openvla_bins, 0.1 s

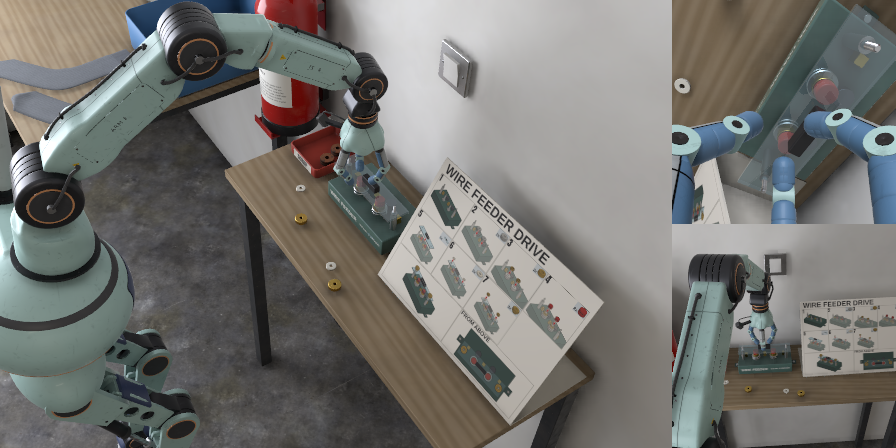R 52 -104 1754, 0 68 73, 84 -39 37, 35, tips 0 -26 147, 22 13 146, -22 13 146. Base. Camera 1361, 1 -68 -73

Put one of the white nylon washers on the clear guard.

128 128 128 128 128 128 83 128 122 130 134 131 130 123 131 130 128 128 128
